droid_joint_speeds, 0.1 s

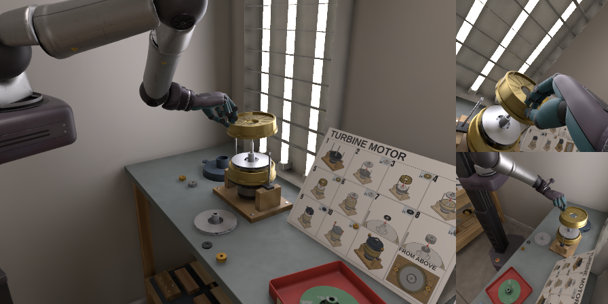R joints 52 77 54 117 15 -82 -53, 584 -123 272, 46 -29 -84, 70 -46 55, 0, tips 15 42 123, 24 55 125, 6 55 125, -10 42 56, -22 41 51. Torso joints 902. Base. Camera -192 -754 572, 72 59 -37, 63 -78 -1

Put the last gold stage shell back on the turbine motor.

[-0.06, 0.21, -0.21, -0.10, -0.23, -0.04, 0.13, 1.00, 0.000, 0.000, 0.000, 0.000, 0.000, 0.000, 0.000, 0.000, 0.000, 0.000, 0.000, 0.000, 0.000, 0.000, 0.000, -0.001, 0.000, 0.000, 0.00]
